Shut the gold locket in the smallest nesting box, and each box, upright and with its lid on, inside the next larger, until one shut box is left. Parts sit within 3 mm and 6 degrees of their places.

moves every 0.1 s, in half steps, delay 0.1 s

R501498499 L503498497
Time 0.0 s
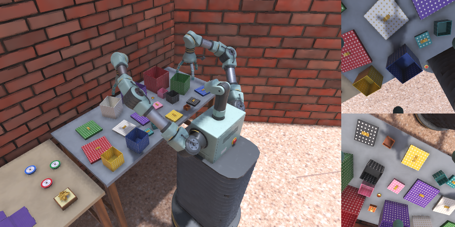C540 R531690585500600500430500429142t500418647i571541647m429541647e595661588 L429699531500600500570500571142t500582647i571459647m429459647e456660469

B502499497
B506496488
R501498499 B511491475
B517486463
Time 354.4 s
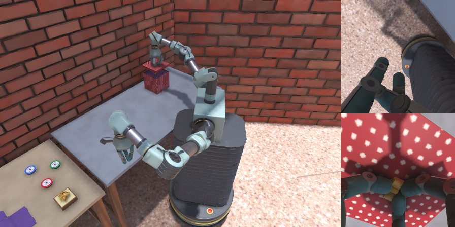C540 R469722674501600499576499435012t500482632i510506631m490506632e527681639 L445713420500600500444500583032t500466630i516486657m485493655e499679382

hold
R503514500
R503532500
R503552500
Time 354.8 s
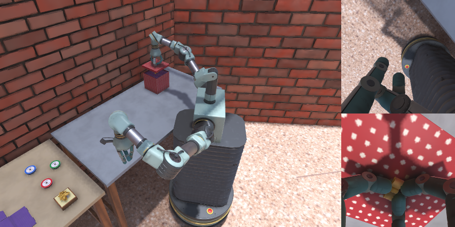C540 R469722674501600499576499435012t500482632i510506631m490506632e528681640 L445713420500600500444500583032t500466630i516486657m485493655e499679382

R503556500
R504550498
R503536497
R503518497
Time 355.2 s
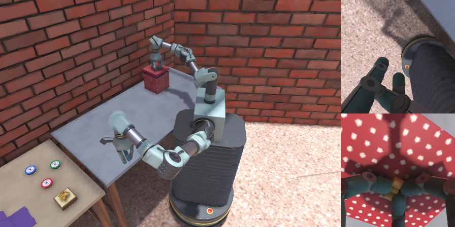C540 R469731674501600499576499435012t500482632i510506631m490506632e530686643 L445713420500600500444500583032t500466630i516486657m485493655e499679382

hold
hold
hold
R490488488
R475480471
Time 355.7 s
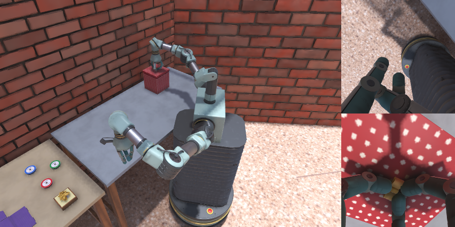C540 R469734674501600499576499435012t500482632i510506631m490506632e531688644 L445713420500600500444500583032t500466630i516486657m485493655e499679382

R446478441
R421480415
R400484396
R393486389
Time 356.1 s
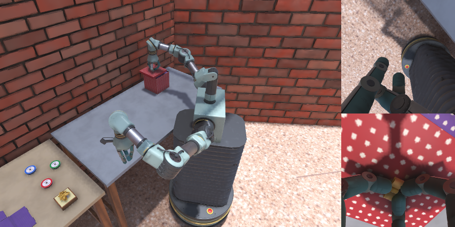C540 R461732666501600499576499435012t500482632i510506631m490506632e525686640 L445713420500600500444500583032t500466630i516486657m485493655e499679382

R396486389
R402488394
R416488408
R430490423t500508495i499495498m500494497
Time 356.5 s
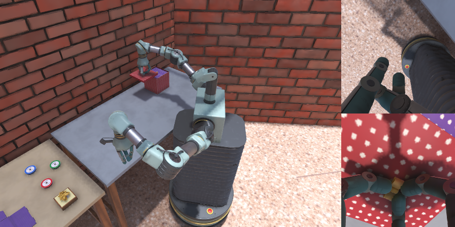C540 R443730647501600499576499435012t500482632i510506631m490506632e510684630 L445713420500600500444500583032t500466630i516486657m485493655e499679382

R450492445
R466494463
R485496481
hold
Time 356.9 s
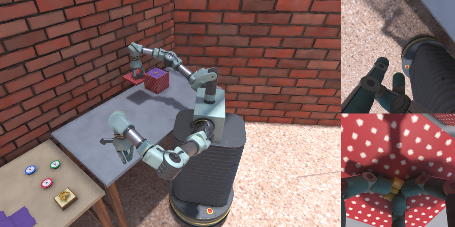C540 R432728636501600499576499435012t500483632i510507631m490507631e499683621 L445713420500600500444500583032t500466630i516486657m485493655e499679382

hold
R503498500
hold
hold
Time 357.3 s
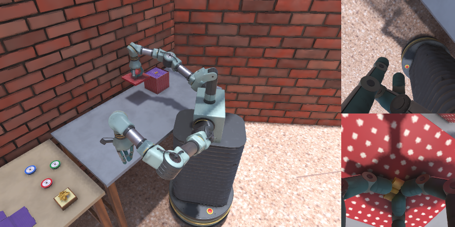C540 R431728635501600499576499435012t500483632i510507631m490507631e498683620 L445713420500600500444500583032t500466630i516486657m485493655e500679382

hold
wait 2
R507496501
hold
hold
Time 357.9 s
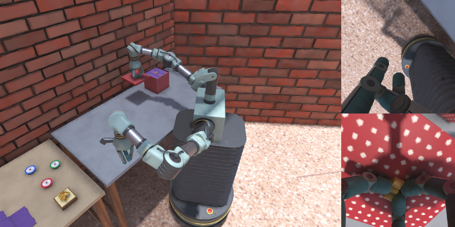C540 R431728636501600499576499435012t500483632i510507631m490507631e498683620 L445713420500600500444500583032t500466630i516486657m485493655e500679382

hold
hold
R519500509500514500500
R539500523500528500500
R568502542500548500500
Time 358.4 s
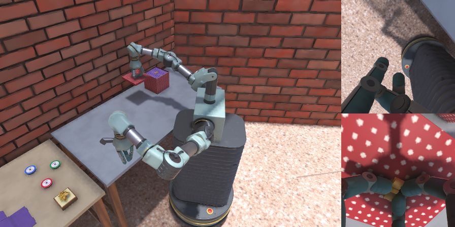C540 R432728636501600499573499432012t500483632i510507631m490507631e499683620 L445713420500600500444500583032t500466630i516486657m485493655e500679382

R590504556500564500500
R606504566500578500500
R613506570500584500500
R616506570499588499500
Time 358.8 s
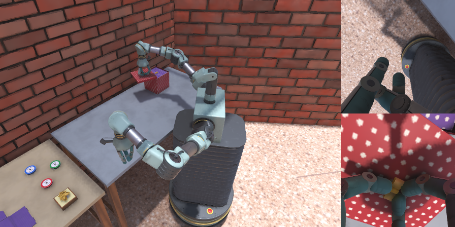C540 R447729646500600499543499410012t500483632i510507631m490507631e513684633 L445713420500600500444500583032t500466630i516486657m485493655e500679382

R617506571499588499500
R616504573499588499500
R616504573499588499500
R611504568499584499500
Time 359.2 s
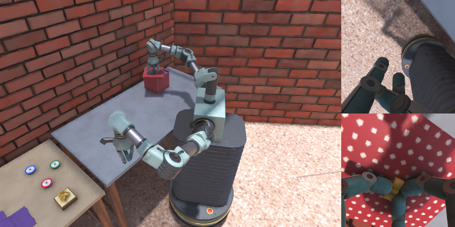C540 R467731659500600499492499400012t500483632i510507631m490507631e532688644 L445713420500600500444500583032t500466630i516486657m485493655e499679382

R604504564499580499500
R591504555499568499500
R575502546500556497500
R555500532501540499500
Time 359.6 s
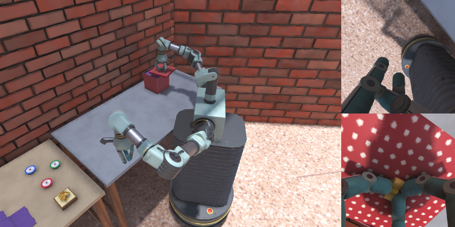C540 R484732669499600498449498414012t500483632i510507631m490507631e547693649 L445713420500600500444500583032t500466630i516486657m485493655e499679382

R538500521501528499500
R520498511500516500500
R510498504
hold
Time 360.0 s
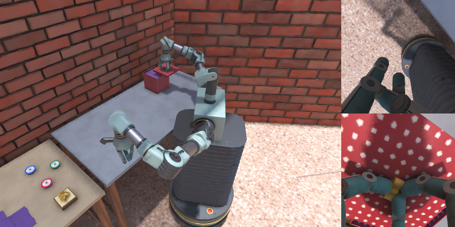C540 R490732673500600498436498424012t500483632i510507631m490507631e552695650 L445713420500600500444500583032t500466630i516486657m485493655e499679382

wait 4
R501494496
hold
hold
R501496499
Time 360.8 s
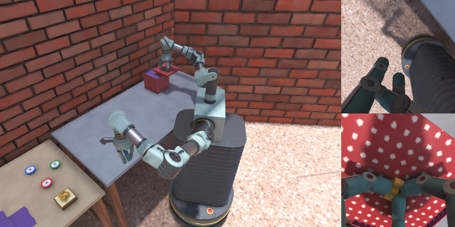C540 R490732673500600498435498424012t500483632i510507631m490507631e553695650 L445713420500600500444500583032t500466630i516486657m485493655e499679382

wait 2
R483498498
R460498498
R428496498
R409496497
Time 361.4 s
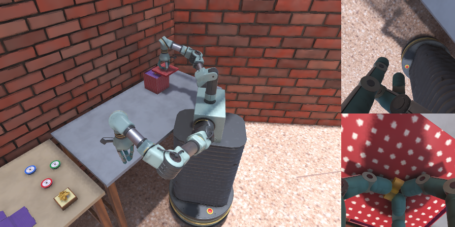C540 R486732673500600498435498424012t500483632i510507631m490507631e550694650 L445713420500600500444500583032t500466630i516486657m485493655e499679382

R407498497
R418500497
R445506498
R469510498
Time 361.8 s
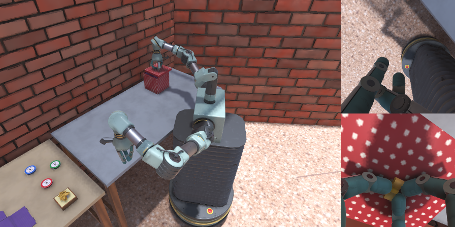C540 R470733673500600498435498424012t500483632i510507631m490507631e534691645 L445713420500600500444500583032t500466630i516486657m485493655e499679382

R489510500
R497504500
hold
hold
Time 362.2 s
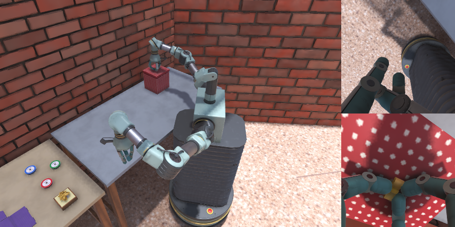C540 R467734673500600498435498424012t500483632i510507631m490507631e529691644 L445713420500600500444500583032t500466630i516486657m485493655e499679382

hold
R503500497
R503502497500498500500
R504506498
R503508500
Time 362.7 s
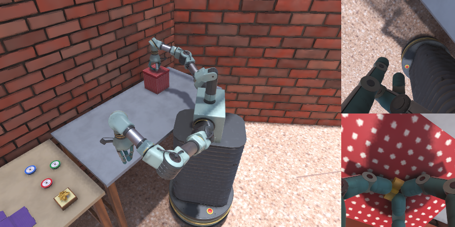C540 R467735673500600498436498424012t500483632i510507631m490507631e529691644 L445713420500600500444500583032t500466630i516486657m485493655e499679382

R503512500
R501512499
R503512497
R503512497
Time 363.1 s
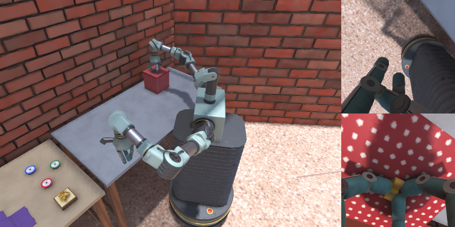C540 R467737673500600498436498423012t500483632i510507631m490507631e529693644 L445713420500600500444500583032t500466630i516486657m485493655e499679382

R504512498
R503510500
hold
R501500499
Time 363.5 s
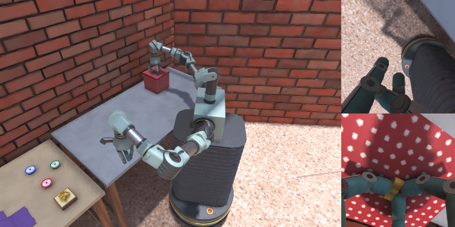C540 R467740673500600498436498423012t500483632i510507631m490507631e530694645 L445713420500600500444500583032t500466630i516486657m485493655e499679382

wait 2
Rt500506497i499496499m500497499
R503492497t500502499i500499500m500499500
R503474497t500499500i501500500m499500500
R503448494t500497500i502501500m498501500
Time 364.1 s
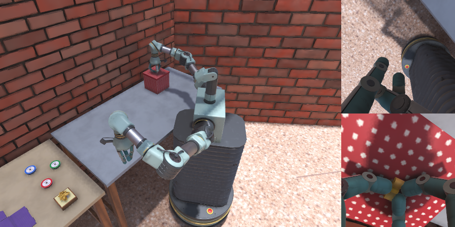C540 R467739673500600498436498423012t500483632i510507632m490507632e530694645 L445713420500600500444500583032t500466630i516486657m485493655e499679382

R504412479t500496500i504502500m497502500
R508386453t500496500i505503500m495503500
R513388419t500488502i513507501m487507501
R518408393t500486506i519510509m480511509
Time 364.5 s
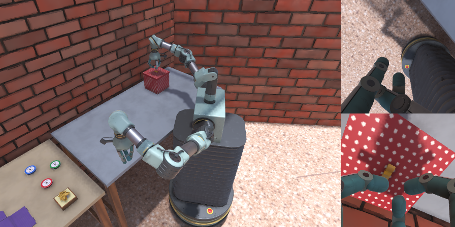C540 R468725669499600498436498423022t500477632i514509632m486509632e530688643 L445713420500600500444500583032t500466630i516486657m485493655e499679382

R519436389t500482514i518509512m482509512
R518454399t500488511i512506510m488506510
R512470423t500494506i508504506m493504506
R510480446t500497502m496502503
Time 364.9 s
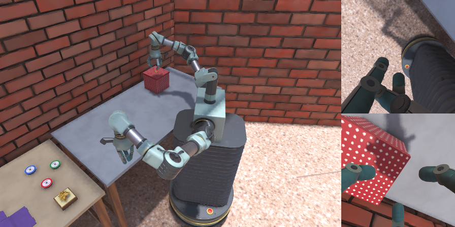C540 R470714651499600498436498423064t500458645i534520643m466520643e535682643 L445713420500600500444500583032t500466630i516486657m485493655e499679382

R506488470t500499500
Rt500500499
Rt500500499
hold
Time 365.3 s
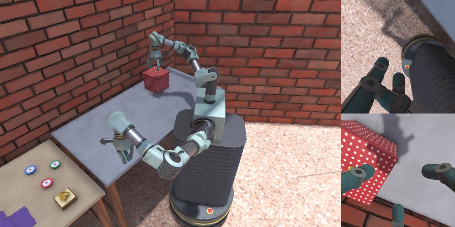C540 R471712646500600498436498423069t500458645i537521645m463521646e536681643 L445713420500600500444500583032t500466630i516486657m485493655e499679382

hold
hold
hold
hold
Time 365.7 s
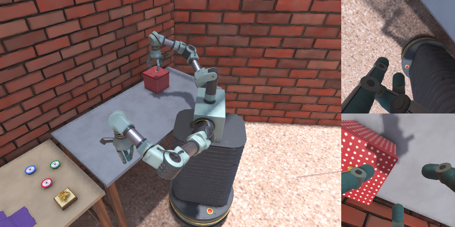C540 R471712646500600498436498423070t500457645i537521645m463521646e536681643 L445713420500600500444500583032t500466630i516486657m485493655e499679382

hold
hold
